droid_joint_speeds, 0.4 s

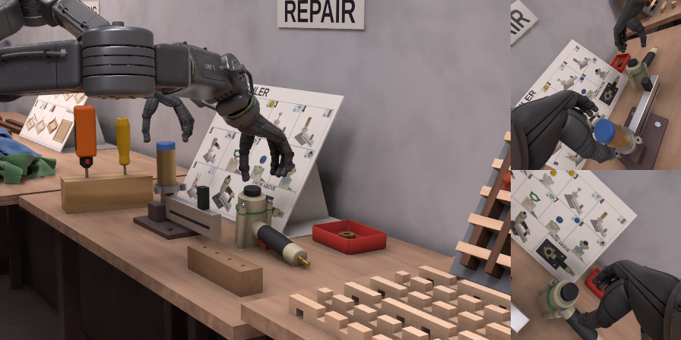R joints 107 68 -113 108 70 -49 46, 554 -304 143, 2 6 -100, 100 7 3, 52, tips 12 7 105, 18 71 106, 3 71 105, -11 72 102, -23 73 91. L joints 116 16 -113 108 72 -54 76, 493 -56 182, 1 0 -100, -90 44 0, 62, tips 12 -2 105, 18 -77 106, 4 -77 105, -11 -76 102, -23 -76 91. Torso joints 648. Base. Camera -239 -1509 422, 53 82 -19, 84 -54 0

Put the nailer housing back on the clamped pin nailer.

[-0.05, -0.01, -0.03, -0.02, -0.06, 0.06, 0.06, 0.35, 0.000, 0.000, 0.000, 0.000, 0.000, 0.000, 0.000, 0.000, 0.000, 0.000, 0.000, 0.000, 0.000, 0.000, 0.000, 0.12, 0.40, 0.08, 0.21, 0.30, 0.15, -0.70, 0.22, 0.000, 0.000, 0.000, 0.000, 0.000, 0.000, 0.000, 0.000, 0.000, 0.000, 0.000, 0.000, 0.001, -0.006, 0.001, -0.001, 0.000, 0.000, 0.000]
